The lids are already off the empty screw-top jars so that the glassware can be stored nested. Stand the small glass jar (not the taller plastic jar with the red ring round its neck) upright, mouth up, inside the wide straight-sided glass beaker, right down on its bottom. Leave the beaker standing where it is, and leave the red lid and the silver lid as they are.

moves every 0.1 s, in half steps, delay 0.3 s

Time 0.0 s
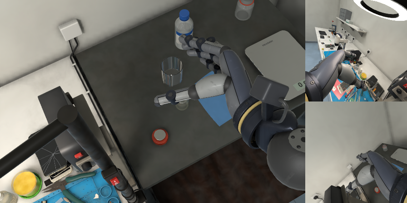C564 R499602318413538532537505593096t515488623i521606624m504606625r487607622l472604602e595593324 L443623237475552582597513522096t515512623i521394624m504394625r487393622l472396602e458649142

hold
Rm500498500
Ri498500500m500481499r500489501l500498501
Ri496500500m500456485r500458494l502476507
Ri495500500m502445462r502437467l506446496
Rm502459456r503449447l507439468
Ri498500500m502482469r502477457l505461455
Rl501489465
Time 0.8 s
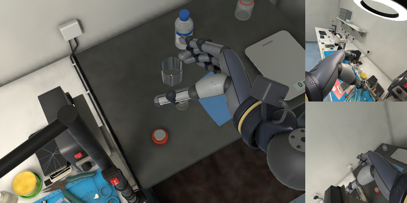C564 R499602318413538532537505593085t515488623i518605624m504572617r487577620l473589608e595593324 L443623237475552582597513522096t515512623i521394624m504394625r487393622l472396602e458649142

Rm500499494r500500496l500500486
Rt500501500i500499500m500500495r500501495l500501493
R499506506502498496500t500509501i500491501
R496516518503496492500t500513501i500489501
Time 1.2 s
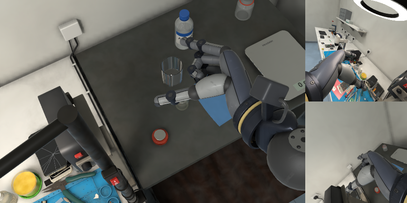C564 R499602318413538532537505593071t515488623i516605624m506543578r490539571l478538563e595593324 L443623237475552582597513522096t515512623i521394624m504394625r487393622l472396602e458649142

R493528533507492485500t500515501i500485501
R492540545508488479500t500513500i500486500
R493548549508486475500t500513500i500487500
R494552545510486475500t500514500i500488500
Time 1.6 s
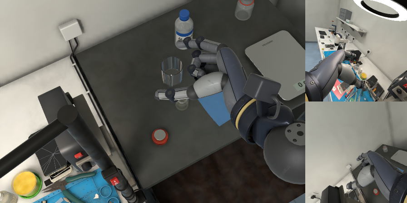C564 R498606322415543530534500594052t515500624i516593625m506543574r490540566l478539559e595600326 L443623237475552582597513522096t515512623i521394624m504394625r487393622l472396602e458649142

R496554541510486475500t500513500i500488500e459670514
R496558539510486473500t500510500i500488500e463646495
R502562538510488473500t500509500i500488500e488612483
R505560534510486475500t500509500i500489500e506584477
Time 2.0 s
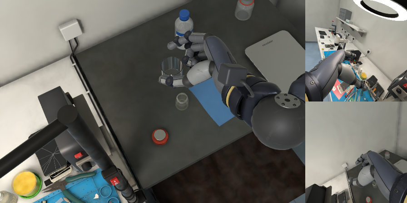C564 R497616331420555525523490597031t515515624i516578625m506543574r490540566l478539559e593622331 L444623238475552582597513522096t515512623i521394624m504394625r487393622l472396602e458649142

R507562531508486475500t500510500i500489500e516566476
R509564531508486473500t500511500i500495500e520554476
R509566529508486473500t500504500i500496500e524544476
R509568527506484475500t500504500e526536475
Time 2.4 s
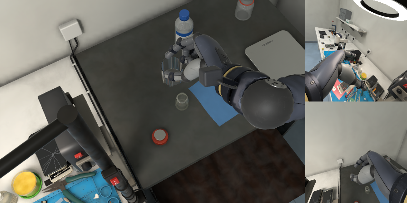C564 R497630339430568520509480598012t515526625i516564626m506543574r490540566l478539559e589649328 L443623237475552582597513522096t515512623i521394624m504394625r487393622l472396602e458649142

R509568527504484476500t500502499i500495499
R510568525504484474500t500508497i501491497m500500498r500500498l501501499
R508568523504484474500t500501500i500501500m500500501r500499500l501500500
R508570523504486474500i500503501m500500501r500500501
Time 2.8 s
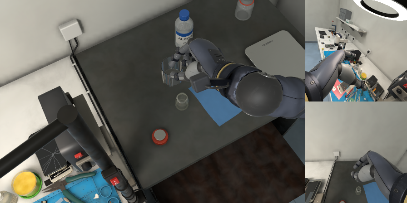C564 R500646345443580516493476597002t515534625i516558626m506543574r490540566l478539559e594659322 L443623237475552582597513522096t515512623i521394624m504394625r487393622l472396602e458649142

R508570523504486474500r500500501e521498492
R508570523502484476500e520492494
R506568522500484474500
R504568522500484474500
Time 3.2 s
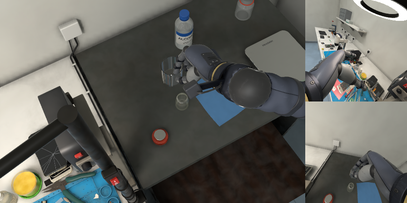C564 R502662351459590512477476594000t515536624i516557625m506543574r490540566l479539559e599663319 L443623237475552582597513522096t515512623i521394624m504394625r487393622l472396602e458649142

R500564522500484474500
R498562520498484474500
R494556521496486476500
R492550519496488478500
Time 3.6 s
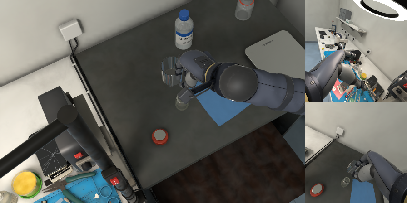C564 R504677356476597508461483590000t515535624i516557625m506543574r490540566l479539559e602661319 L444623237475552582597513522096t515512623i521394624m504394625r487393622l472396602e458649142

R493538515498490482500e482462522
R495524511499494488500
R497512506497496494500
R498504502
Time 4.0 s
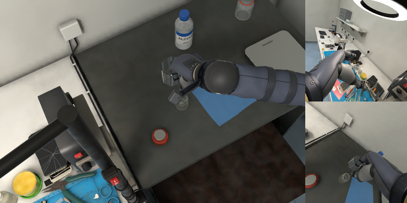C564 R503690360495600504449494586000t515535624i516557625m506543574r490540566l479539559e598652324 L443623238475552582597513522096t515512623i521394624m504394625r487393622l472396602e458648142

hold
hold
R504514498
R508528497
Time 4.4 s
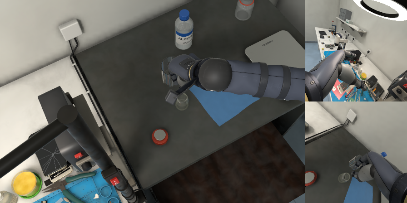C564 R503692361498600503447497585000t515535624i516557625m506543574r490540566l479539559e597650325 L443623238475552582597513522096t515512623i521394624m504394625r487393622l472396602e458648142

R508536497
R504538500
R502536500
R500530500
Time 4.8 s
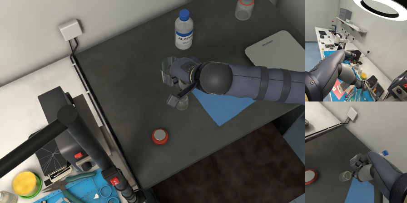C564 R504697361498600503447496585000t515535624i516557625m506543574r490540566l479539559e598653324 L443623237475552582597513522096t515512623i521394624m504394625r487393622l472396602e458648142

R500522498
R500512498502500500500
R500506500
hold
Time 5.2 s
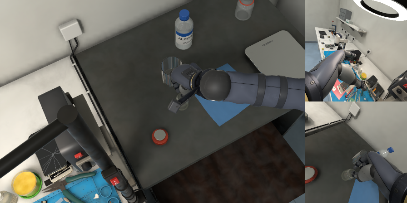C564 R504704361498600503447497585000t515535624i516557625m506543574r490540566l479539559e598656322 L443623237475552582597513522096t515512623i521394624m504394625r487393622l472396602e458649142

hold
hold
Rt500505500i500495500
hold
Rt499505500i500495500
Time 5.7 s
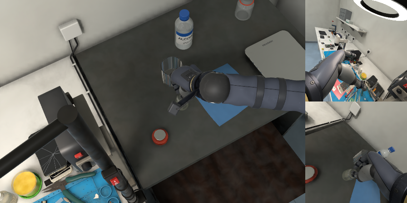C564 R504705361498600503447496585000t515535624i516557625m506543574r490540566l479539559e598656322 L443623237475552582597513522096t515512623i521394624m504394625r487393622l472396602e458648142

Rt500502499
Rt500506497i501493497m500500498r500500498l500501499
Rt501508497i502491496m500500497r500500497l500500497
R500494500t501510497m500500497r500500497
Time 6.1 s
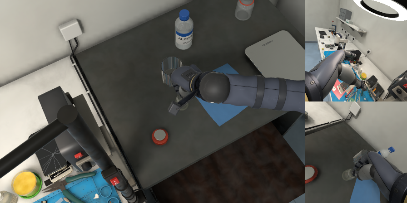C564 R504705361498600503447496585000t515539625i516555626m506543574r490540566l479539559e598656322 L443623237475552582597513522096t515512623i521394624m504394625r487393622l472396602e458648142

R500482500t501507499i501495499m500500497r500500497l501500497
R498466502t501505499i500496499m500500497r500500497e499478510
R498450504m500500497l500501498
R497436514500502500500r500501498
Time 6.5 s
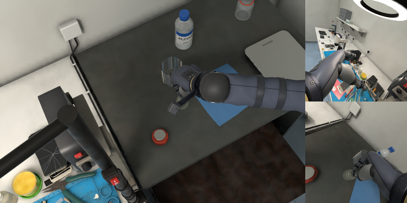C564 R504703361498600503447496585000t515540624i517554626m506544571r490540563l479539556e598656322 L443623238475552582597513522096t515512623i521394624m504394625r487393622l472396602e458649142

R494428527
R488428541500502498500t502506498i501494498
R483438556500504498500t502507498i501493498m500500499r500501499
R482454566500504500500t501508497i501492497m500501498l500501499
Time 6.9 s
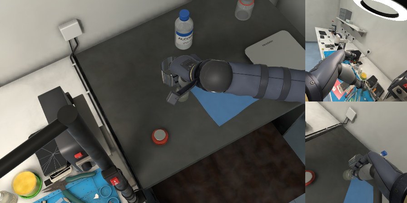C564 R503692363498600504448496585000t515539625i516554626m506544568r490540561l479540554e598651325 L443623237475552582597513522096t515512623i521394624m504394625r487393622l472396602e458649142

R484472570500504502500t501509497r500501498e465488511
R488490561500504500500t502510497i502491497m500500497r500501498l500501498
R488508541500502500500m500500497r500501498
R492512523r500501498l500501498
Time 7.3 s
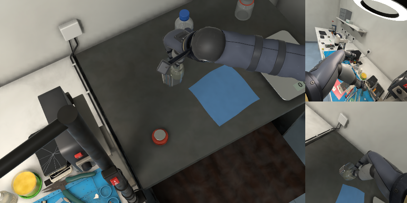C564 R500680378498600503450496587000t515539624i516553626m506544566r490542559l478541554e590640330 L443623237475552582597513522096t515512623i521394624m504394625r487393622l472396602e458649142

R497506506m500501498
hold
R500498498
hold
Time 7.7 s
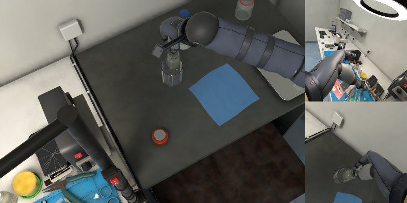C564 R498682384499600503451497587000t515540624i517553626m506545563r490543557l478542551e585645330 L443623238475552582597513522096t515512623i521394624m504394625r487393622l472396602e458649142

R498504500
R498514500
R498526498500502498500
R500538498
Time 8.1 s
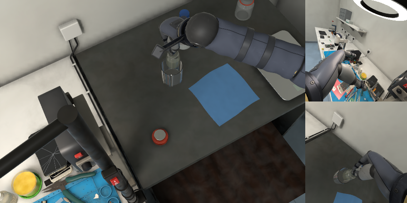C564 R498682384498600503451496587000t515540624i517553626m506545563r490543557l478542551e585645330 L443623238475552582597513522096t515512623i521394624m504394625r487393622l472396602e458649142

R500544498
R502546498
R502544496
R502540496
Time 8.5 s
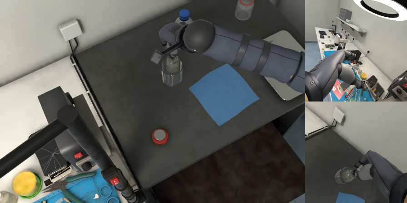C564 R498688384499600503452497587000t515540624i517553626m506545563r490543557l478542551e584647329 L443623237475552582597513522096t515512623i521394624m504394625r487393622l472396602e458649142

R500534498
R500530498
R500524498
R502516500
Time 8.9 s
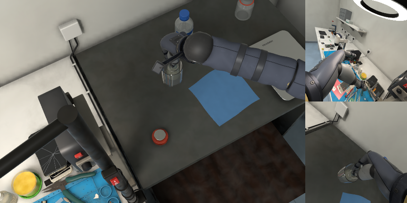C564 R498698383499600503452497587000t515540624i517553626m506545563r490543557l478542551e585651328 L443623238475552582597513522096t515512623i521394624m504394625r487393622l472396602e458649142

R502508500
hold
hold
Rt501505498i500495498
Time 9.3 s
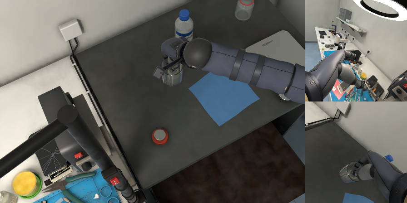C564 R498703383499600503452497587000t515540624i517553626m506545563r490543557l478542551e584654327 L443623238475552582597513522096t515512623i521394624m504394625r487393622l472396602e458649142

Rt500501500i500499500
Rt500499500i500501500
Rt500497500i500502500
Rt500497500i500503500
Ri500502500
Ri500502500m500500502r500499501l500499501
Rm500501504r500498503l500500503
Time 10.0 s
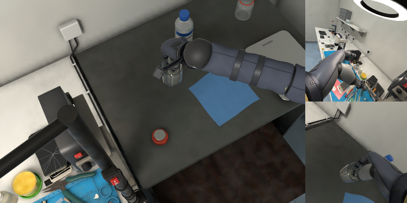C564 R498703383499600503452497587000t515538625i517555626m506545563r490543557l478542551e584654327 L443623237475552582597513522096t515512623i521394624m504394625r487393622l472396602e458649142

R500496500i499501500m500500505r500497504l500499504
R498488500m500498507r500499506l501498506
R498478500m500498506
R500468500m500500502r500500504l500500502
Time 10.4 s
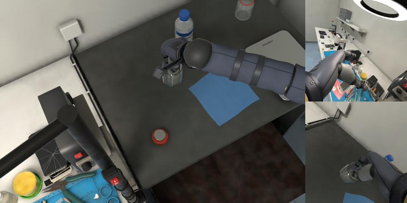C564 R498703383499600503452497587000t515536625i517557626m506545565r490542558l478541552e584654327 L443623237475552582597513522096t515512623i521394624m504394625r487393622l472396602e458649142

R502460500t500501500m500500502l500500502
R500456500m500500502r500500502
R500466500m500499503
R500482500m500500502
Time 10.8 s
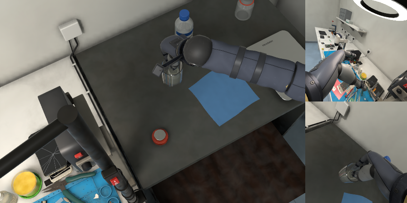C564 R498697383499600503452497588000t515536625i516558626m506544571r490540564l478540558e585651328 L443623238475552582597513522096t515512623i521394624m504394625r487393622l472396602e458649142

hold
hold
R502490498506500503500t500497500i500502500
R504480496515500509500t500489500i499510499
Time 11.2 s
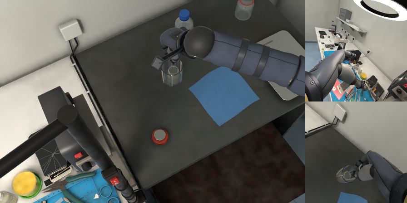C564 R498691383499600503452497587000t515537625i516558626m506543574r490540566l478540559e585649329 L443623237475552582597513522096t515512623i521394624m504394625r487393622l472396602e458649142

R507472491523500512500t500481500i499518499
R509470485526500516500t500481500i499519500
R506472477526498516500
R510474473528498515500e540542476
